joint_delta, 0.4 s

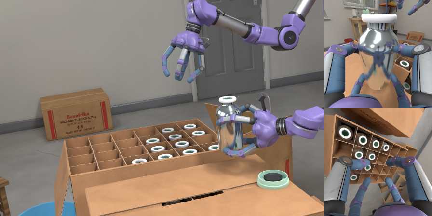R joints 36 -10 82 33 -114 63, 759 -149 956, 42 10 -90, 85 -40 35, 71, tips 0 -45 179, 45 0 178, 0 46 179, -46 0 179. L joints 5 10 74 110 -55 55, 670 161 798, 69 -70 -18, -41 -59 70, 124, tips 0 73 179, 69 -1 178, 1 -70 179, -70 1 179. Camera 1207 1658 1356, -19 -94 -27, -97 23 -10

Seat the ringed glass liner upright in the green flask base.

R501499499497500501499t500500499i500500500m500500499r500500500 L437602543625522467485t500494500i485507498m494516498r517493498
